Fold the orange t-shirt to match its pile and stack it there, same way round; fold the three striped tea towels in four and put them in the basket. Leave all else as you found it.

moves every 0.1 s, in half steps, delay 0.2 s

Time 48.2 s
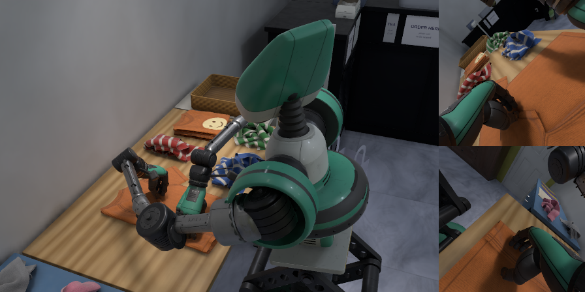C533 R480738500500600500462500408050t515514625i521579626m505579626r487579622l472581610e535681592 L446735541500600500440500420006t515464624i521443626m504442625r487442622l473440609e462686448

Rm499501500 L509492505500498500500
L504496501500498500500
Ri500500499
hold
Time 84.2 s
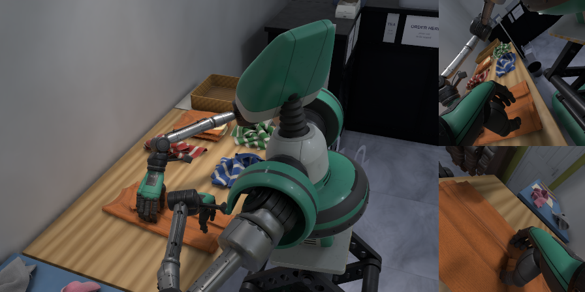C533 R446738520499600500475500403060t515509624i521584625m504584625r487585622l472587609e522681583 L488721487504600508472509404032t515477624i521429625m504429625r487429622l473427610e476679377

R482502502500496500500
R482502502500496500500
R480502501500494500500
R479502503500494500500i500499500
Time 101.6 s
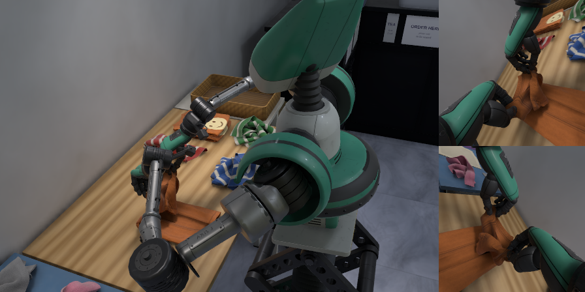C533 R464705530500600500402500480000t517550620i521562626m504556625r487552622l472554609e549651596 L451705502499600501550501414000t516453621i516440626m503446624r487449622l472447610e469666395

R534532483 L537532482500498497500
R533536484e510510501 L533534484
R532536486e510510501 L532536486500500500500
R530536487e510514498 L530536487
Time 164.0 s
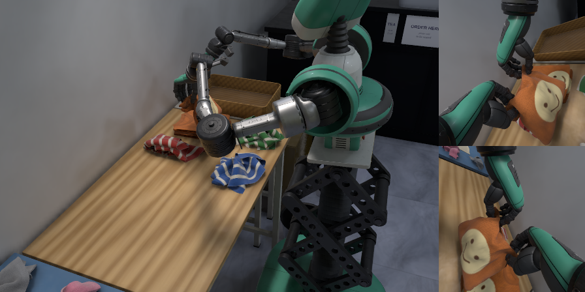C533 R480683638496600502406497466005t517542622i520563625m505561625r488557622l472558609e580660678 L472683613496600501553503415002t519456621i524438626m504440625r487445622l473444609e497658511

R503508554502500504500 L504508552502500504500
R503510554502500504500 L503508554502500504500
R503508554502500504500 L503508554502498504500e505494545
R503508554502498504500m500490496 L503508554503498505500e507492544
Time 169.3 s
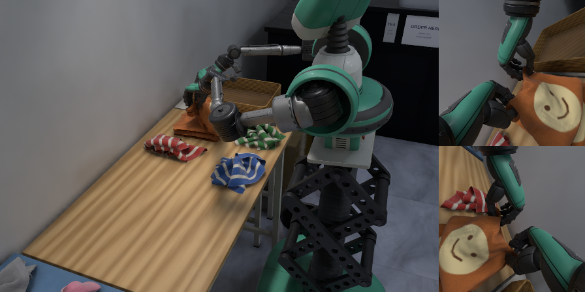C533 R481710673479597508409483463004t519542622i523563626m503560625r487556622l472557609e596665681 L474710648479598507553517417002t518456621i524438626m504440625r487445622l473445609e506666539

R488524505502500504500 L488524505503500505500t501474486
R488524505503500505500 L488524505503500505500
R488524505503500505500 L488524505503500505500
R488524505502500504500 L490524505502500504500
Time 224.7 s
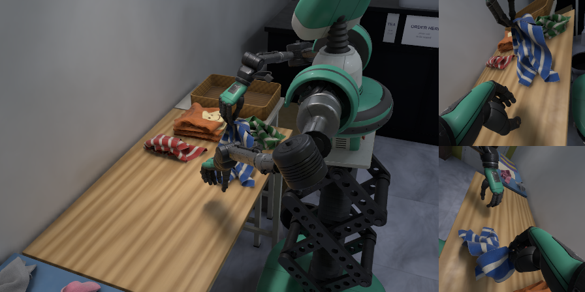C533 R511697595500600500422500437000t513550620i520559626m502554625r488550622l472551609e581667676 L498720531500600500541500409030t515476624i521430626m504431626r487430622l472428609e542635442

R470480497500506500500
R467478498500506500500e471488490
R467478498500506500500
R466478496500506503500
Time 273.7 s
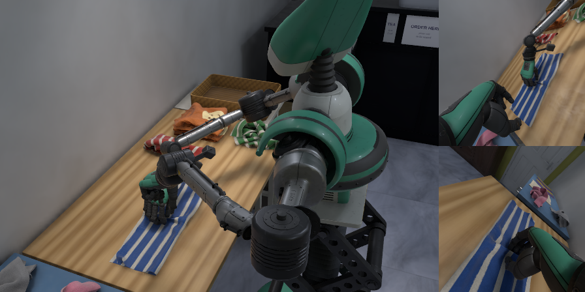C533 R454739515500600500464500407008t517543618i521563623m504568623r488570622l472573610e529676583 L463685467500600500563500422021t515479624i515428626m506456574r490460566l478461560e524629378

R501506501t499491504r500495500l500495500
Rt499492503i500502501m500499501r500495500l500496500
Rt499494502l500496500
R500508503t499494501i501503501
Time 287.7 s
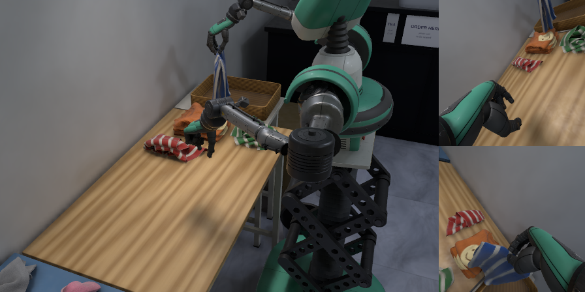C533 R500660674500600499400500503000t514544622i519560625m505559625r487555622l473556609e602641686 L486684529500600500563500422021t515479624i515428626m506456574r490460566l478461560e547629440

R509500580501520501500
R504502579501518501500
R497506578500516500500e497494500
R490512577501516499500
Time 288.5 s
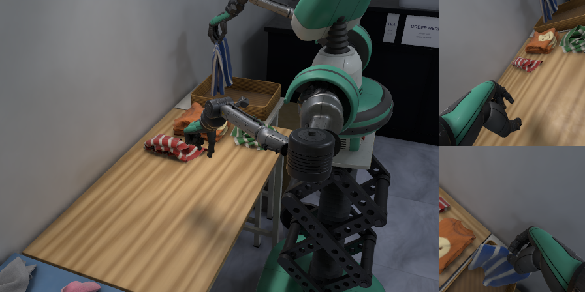C533 R497663711500600499405500530000t513544622i519560625m505559625r487555622l473556609e600641686 L486684529500600500563500422021t515479624i515428626m506456574r490460566l478461560e547629440

R488512559503512500500
R490508544503510500500
R492506530
R497502516501504501500
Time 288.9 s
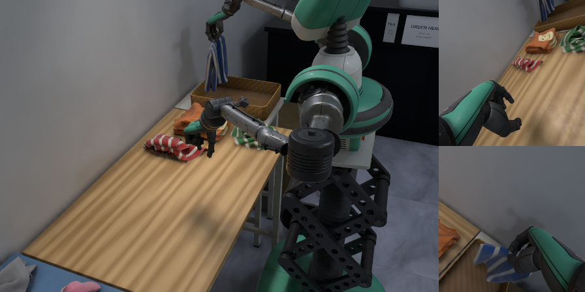C533 R495666721500600500407501538000t513544622i519560625m505559625r487555622l473556609e593641685 L486684529500600500563500422021t515479624i515428626m506456574r490460566l478461560e547629440

hold
hold
hold
hold
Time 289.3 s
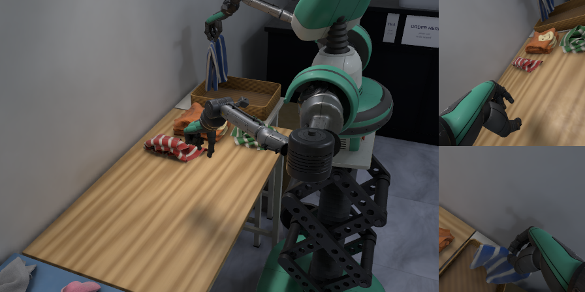C533 R494666724500600500408500539000t513544622i519560625m505559625r487555622l473556609e592642685 L486684529500600500563500422021t515479624i515428626m506456574r490460566l478461560e547629440

hold
R499498499
hold
hold
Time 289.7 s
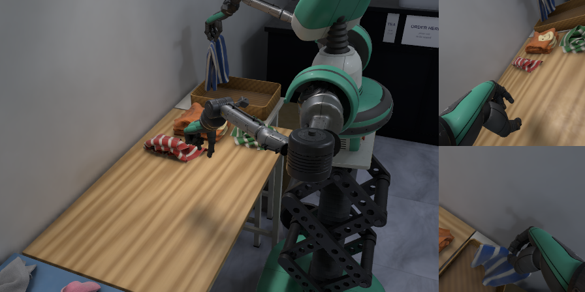C533 R494666723500600500408500539000t513544622i519560625m505559625r487555622l473556609e592642685 L486685529500600500563500422021t515479624i515428626m506456574r490460566l478461560e547629440

hold
R500498500
hold
hold
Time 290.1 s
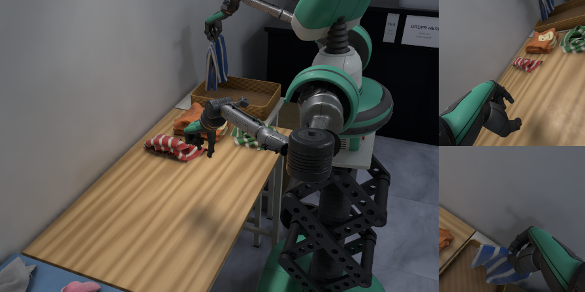C533 R494666723500600500408500539000t513544622i519560625m505559625r487555622l473556609e592641685 L486684529500600500563500422021t515479624i515428626m506456574r490460566l478461560e547629440

R497506503
R491514508
R482524514
R475530516500498500500
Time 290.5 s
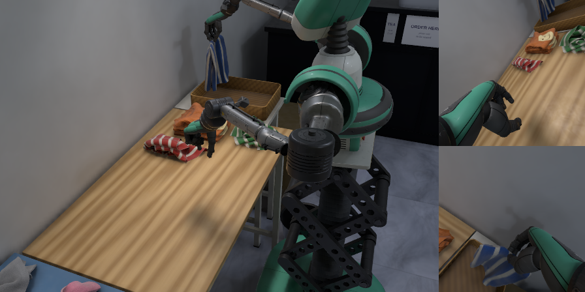C533 R493667724500600500408500539000t513544622i519560625m505559625r487555622l473556609e591642685 L486684529500600500563500422021t515479624i515428626m506456574r490460566l478461560e547629440

R473534518
R473536518
R478538515500500500500
R485540511
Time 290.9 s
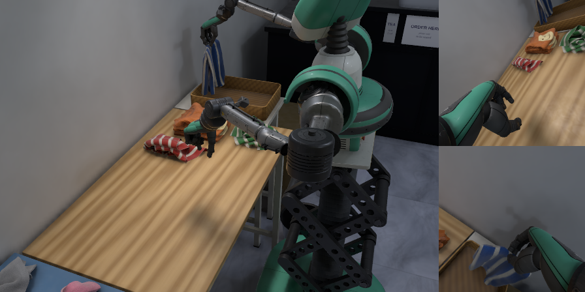C533 R487675728500600500408500538000t513544622i519560625m505559625r487555622l473556609e583643682 L486685529500600500563500422021t515479624i515428626m506456574r490460566l478461560e547629440

R495542506
R503542500
R517538493
R526532489
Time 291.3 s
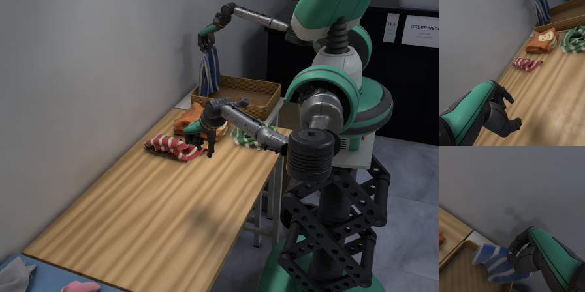C533 R486684729500600499408500538000t513544622i519560625m505559625r487555622l473556609e582647681 L486685529500600500563500422021t515479624i515428626m506456574r490460566l478461560e547629440

R535528485
R539522484e556500513
R543518482
R543518482
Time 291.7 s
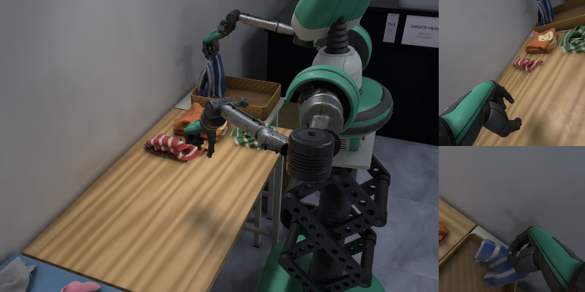C533 R492690726500600500408500538000t513544622i519560625m505559625r487555622l473556609e592649684 L486684529500600500563500422021t515479624i515428626m506456574r490460566l478461560e547629440

R541520481
R540518482
R539520484
R537524485
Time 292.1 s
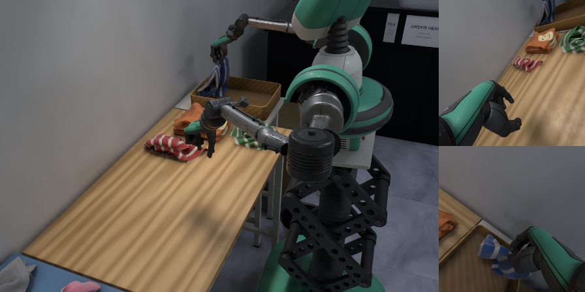C533 R502694723500600500408500538000t513544622i519560625m505559625r487555622l473556609e604648686 L486685529500600500563500422021t515479624i515428626m506456574r490460566l478461560e547629440

R537528485
R535530485
R535532485
R535532485
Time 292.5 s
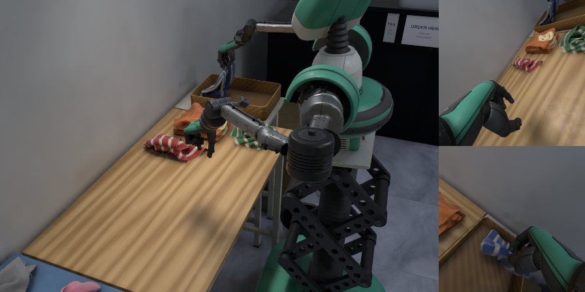C533 R510701719500600500408500538000t513544622i519560625m505559625r487555622l473556609e613646686 L486684529500600500563500422021t515479624i515428626m506456574r490460566l478461560e547629440

R535530485
R532530486
R532532486
R533534487
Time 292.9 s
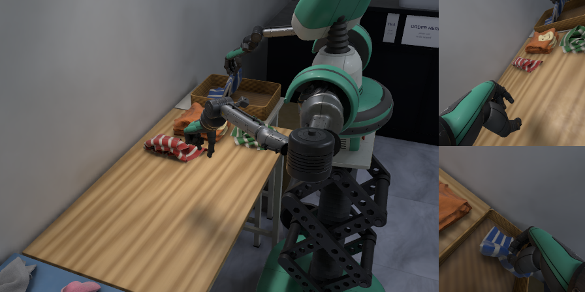C533 R517707716500600500408500538000t513544622i519560625m505559625r487555622l473556609e620644685 L486684529500600500563500422021t515479624i515428626m506456574r490460566l478461560e547629440

R532534488
R530536487
R529536486
R529536488
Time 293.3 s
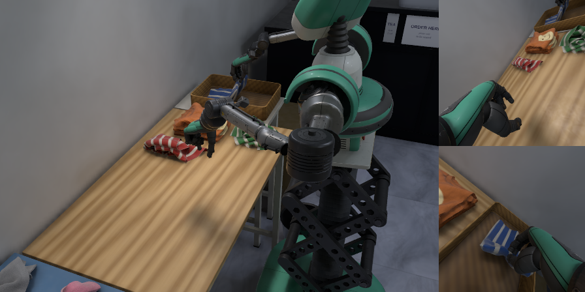C533 R524715714500600499408500538000t513544622i519560625m505559625r487555622l473556609e625641684 L486684529500600500563500422021t515479624i515428626m506456574r490460566l478461560e547629440

R529538488
R529536488
R528538487
R528536487
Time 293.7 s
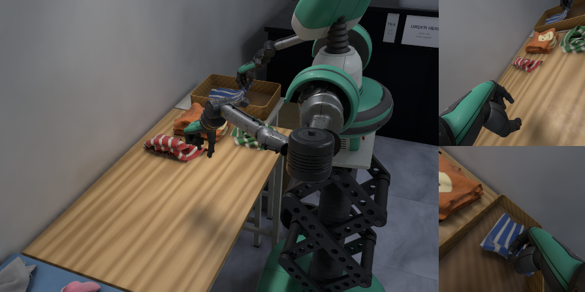C533 R531724711500600499408500538000t513544622i519560625m505559625r487555622l473556609e627640683 L486684529500600500563500422021t515479624i515428626m506456574r490460566l478461560e547629440

R526534489
R522530490
R517524493
R512518495
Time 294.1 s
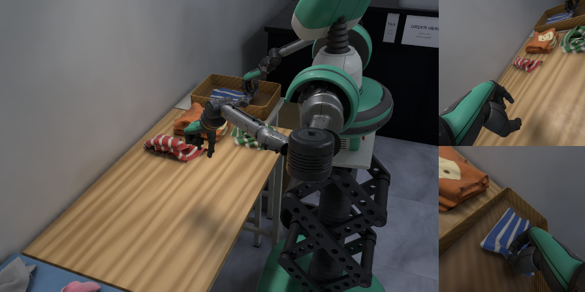C533 R535730709500600499408500538000t513544622i519560625m505559625r487555622l473556609e629639683 L486684529500600500563500422021t515479624i515428626m506456574r490460566l478461560e547629440

hold
R503502500
hold
hold
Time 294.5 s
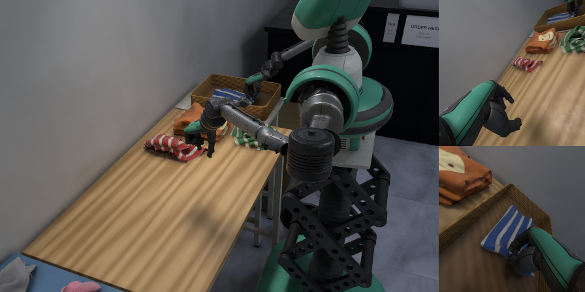C533 R537733708500600499408500538000t513544622i519560625m505559625r487555622l473556609e629639683 L486684529500600500563500422021t515479624i515428626m506456574r490460566l478461560e547629440

R508508497
R515514495
R517514493
R512510495i501481493
R508506497t505518491i501485495m500493497r500501500l500502500
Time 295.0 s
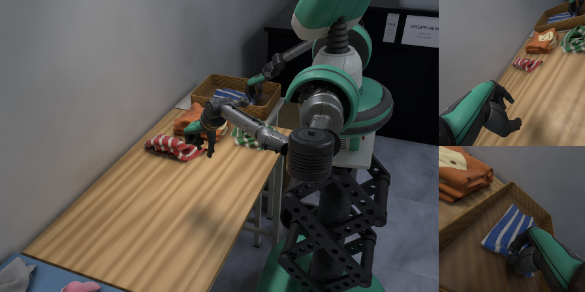C533 R539735707500600499408500539000t513544622i519560625m505559625r487555622l473556609e630639683 L486684529500600500563500422021t515479624i515428626m506456574r490460566l478461560e547629440

R505502497t503502499i501494498m499498499r500504500l499505500
Rt501488502i501503500m499504500r500509500l499509500
R504500498t501489502i501501500m499501500r500505500l500505500
R504500498t501483503i501508501m500507501r500508500l500508500
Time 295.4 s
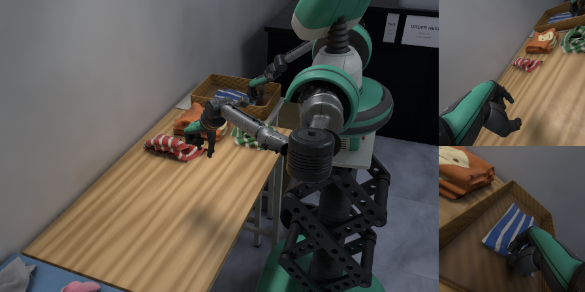C533 R541736707500600499408500539003t514541622i520559625m504560625r487558622l472560609e630638683 L486685529500600500563500422021t515479624i515428626m506456574r490460566l478461560e547629440

R504498498t500492502i500503501m500502501r500502500l500503500
R504494498t500492500i500507500m500507500r500507500l500507500
R504490498t500500499i500501500m500501500r500502500l500501500
R504488498t500495500i500506500m500506500r500507500l500506500
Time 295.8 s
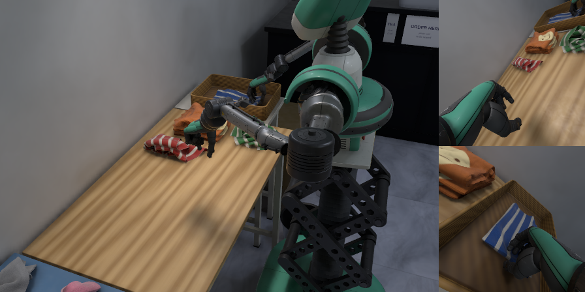C533 R542735706500600499408500539022t515528625i521565626m504565626r487565622l472567609e631637682 L486684529500600500563500422021t515479624i515428626m506456574r490460566l478461560e547629440

R503488500t500499500i500502500m500501500r500502500l500502500
R504488498t500494500i500506500m500507500r500506500l500507500
R504488498
Rt500496500i500504500m500504500
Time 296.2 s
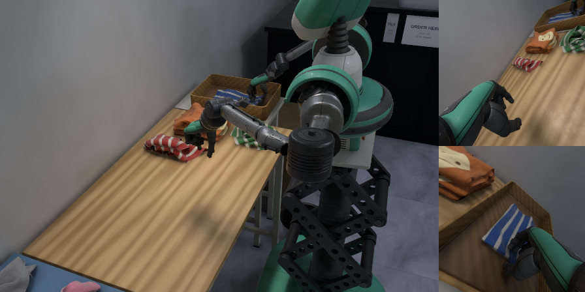C533 R543733706500600499408500539030t515525624i521569626m504569625r487570622l472572609e632635682 L486684529500600500563500422021t515479624i515428626m506456574r490460566l478461560e547629440

hold
hold
R499486499
R499468499
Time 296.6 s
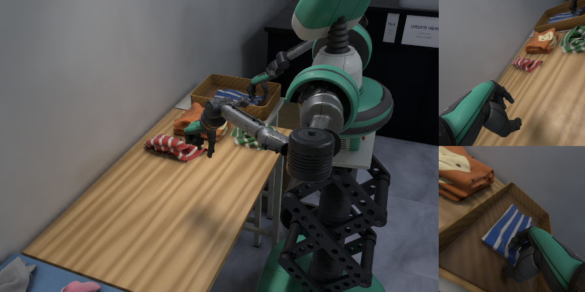C533 R543732706500600499408500539037t515521624i521573626m504573625r487574622l472576609e633635682 L486684529500600500563500422021t515479624i515428626m506456574r490460566l478461560e547629440

R500450497
R500440494500498500500t500504500i500497500m500497500r500497500l500497500
R498434490t501506499m500499499r500496500l500496500e522478487
R498436485500496500500t501516497i500492499m500496499
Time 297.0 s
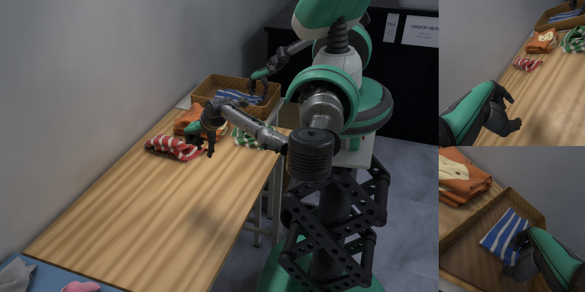C533 R543723706500600499408500538037t515521624i521573626m504573625r487573622l472575609e636630680 L486684529500600500563500422021t515479624i515428626m506456574r490460566l478461560e547629440

R497438479500494500500t500503500i500498500m500499500
R497440473500492500500t501510498i500493499m500496500
R497440470500492500500t499493502i500502501m500499501
R497442468500492500500i500502500
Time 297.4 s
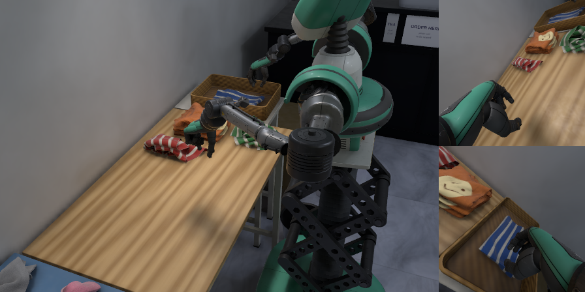C533 R542708700500600500406500533020t516532623i521566625m504569625r487570622l472572609e640625677 L486684529500600500563500422021t515479624i515428626m506456574r490460566l478461560e547629440

R497446470500492500500
R497454476500492500500
R498466482500494500500
R499476489500496500500
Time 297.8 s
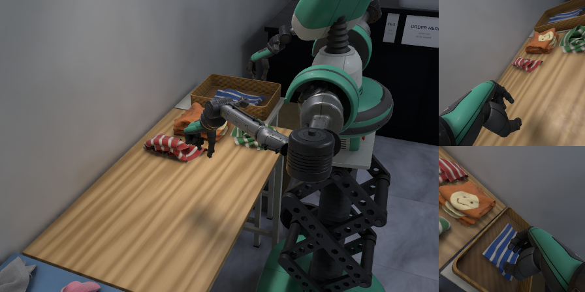C533 R542698695500600500404500529029t515525625i521569625m504569626r487570622l472572609e644621674 L486684529500600500563500422021t515479624i515428626m506456574r490460566l478461560e547629440

R500488494
hold
hold
R500500500
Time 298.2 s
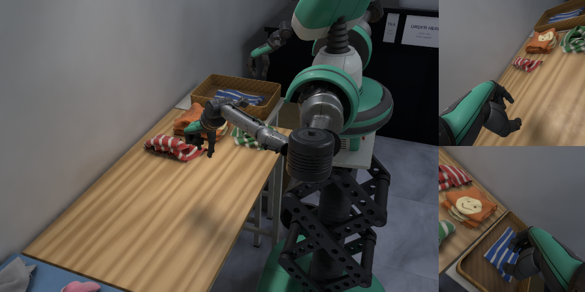C533 R542695694500600500404500527029t514525625i521569625m504569626r487570622l472572609e645620674 L486684529500600500563500422021t515479624i515428626m506456574r490460566l478461560e547629440

hold
Rt500495500i499505501m500496498r500499499
Rt500485501i498517502m501483486r501488493l502494499
Rt500472500i496526501m502475466r502474476l505478489
Rt501471499i495530497m502481461r503471456l507468471
Rt501476497i496521496m501491465r502482457l505474460
Rm501498483r501496469l502488465
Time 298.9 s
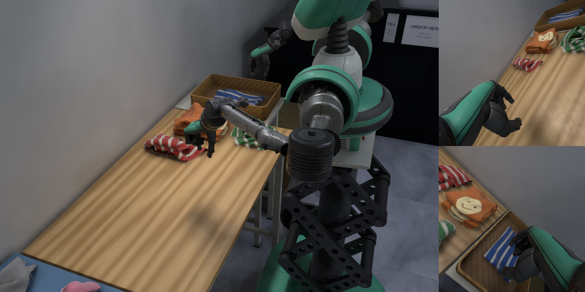C533 R542695694500600500404500527054t515501625i517595627m505545595r489544598l477550598e645620674 L486684529500600500563500422021t515479624i515428626m506456574r490460566l478461560e547629440

Rm500498493r500501489l500498478
Rm500500496r500500497l500501491
Rr500500498
Rt500504501i500496501r500501497l500501498 Lt500499500i499501500
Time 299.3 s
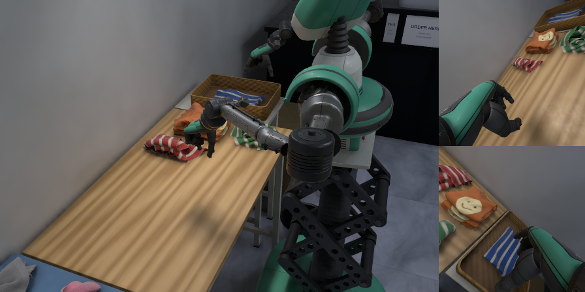C533 R542695694500600500404500527071t515488623i515606624m506543577r490539569l478538562e645620674 L486684529500600500563500422021t515479624i515428626m506456574r490460566l478461560e547629440

R501500496500498500500t500512502i500487502 L503502511500502500500
R504502493500494500500t500517502i500482502 L509504526501508501500i500501500
R505504488500490500500t500514501i500485501 L514510545504512501500
R506506484500486500500t500510500i500488500 L519512563506516503500
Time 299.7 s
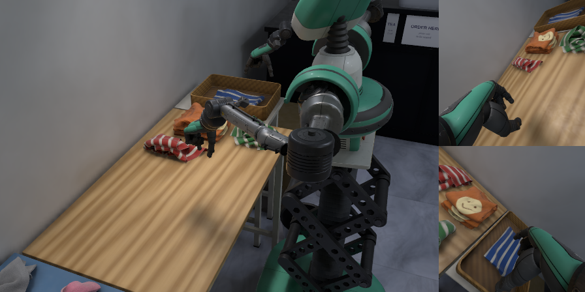C533 R542695693500600500403500526061t515495624i515597625m506543574r490540566l478539560e645620673 L487685531500600500562500421021t515478624i515428626m506456574r490460566l478461560e545630440

R507508480499484499500t500510500i500489500 L522514571506520503500
R509508478499484499500t500511500i500489500 L522514574507520504500
R509506478500486500500t500510500i500488500 L521516573507520504500
R510506480500484500500t500509500i500488500 L522514571506520503500
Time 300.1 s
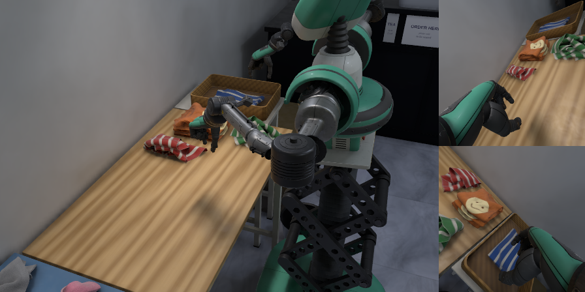C533 R544696689500600500401500514035t515511625i515579626m506543574r490540566l478539560e646620673 L491688547499600505549505413020t515478624i515428626m506456574r490460566l478461560e534638444

R509508481500484500500t500508500i500494500 L522514571506520503500
R509508481500484500500t500509500i500495500 L524516572507518504500
R509508478499484499500t500506498i500492498m500500499 L524516572507518504500
R509508478499484499500t500501500i500498500m500501500 L522514571506520503500
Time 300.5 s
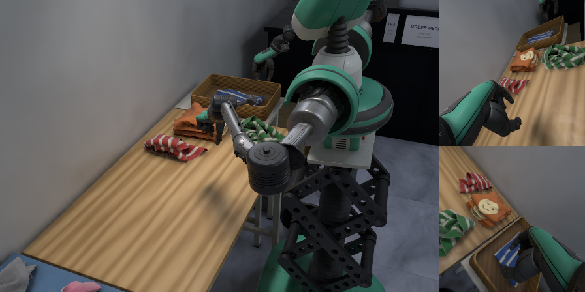C533 R546698685500600501400500503019t515522625i515569626m506543574r490540566l478539560e647619672 L495692562497600509536510407020t515478624i515428626m506456574r490460566l478461560e523648453

R509508478500484500500t500502499i500498499 L521516570509520502500e462536549
R510510477500484500500t500512497i501490497m500500499r500500498l501500499 L521522570511520502500
R511510475499482499500t500502500i500501500m500500501r500500501l501500500 L522524568513520504500
R511512472499480499500t500505499i500496499m500500499r500500499l501500499 L522528565514520502500
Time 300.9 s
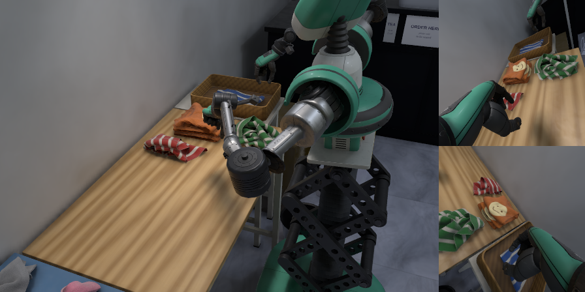C533 R547700681500600500400500492015t515525624i516565625m506544574r490540566l478539560e648620671 L499695576497599514524515404020t515478624i515428626m506456574r490460566l478461560e514657463

R513512471499480501500t500495502i499508502m500500501r500500501l500500501 L522528565516520501500
R511512472499480501500 L521530567516522501500
R513512474500480500500i499505501 L521528567516522501500
R511512472500480500500 L521528567516520501500
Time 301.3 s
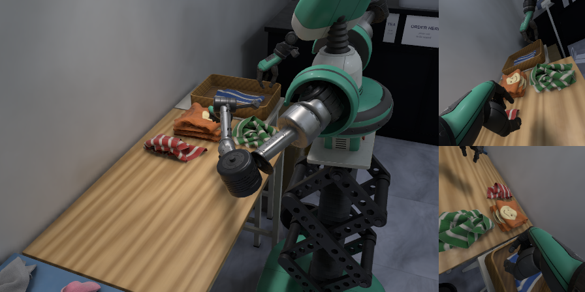C533 R550702675500600500402500478010t515529624i516564625m506544574r490540566l479539559e649621671 L504701591499597524508524403020t515478624i515428626m506456574r490460566l478461560e510666474

R511512472500482500500 L522530565517520499500
R513512471500482500500 L522530565517520499500
R513514471499480499500 L520530564516520501500
R514516472499480499500 L520532564513518501500
